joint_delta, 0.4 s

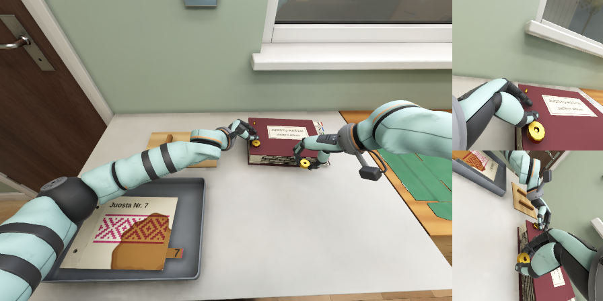R joints 87 92 -72 122 105 -48 15, 510 -224 82, 1 0 -100, 64 76 0, 18, tips 13 24 105, 17 54 105, 4 54 105. L joints 77 30 -59 89 35 -46 129, 638 -110 67, 10 -86 -50, -99 -13 1, 5, tips 13 -27 104, 13 -53 106, 5 -37 62. Torso joints 111. Base. Head -2 31. Camera 245 -4 455, 65 -2 -76, -3 -100 1

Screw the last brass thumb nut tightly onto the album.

R569344493303612418396485t501514496i500492498m500496498 L489496500498477509498509t480509498i500500500m500500499 B500500500
